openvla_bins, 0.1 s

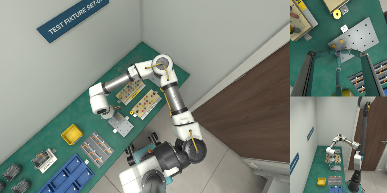R -221 146 906, 1 36 93, -24 91 -35, 20, tips 0 -17 200, 14 8 199, -14 8 200. Base. Camera 936, 0 -36 -93

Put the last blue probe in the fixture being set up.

128 128 128 128 128 128 29 128 128 128 128 128 128 128 128 128 128 128 128
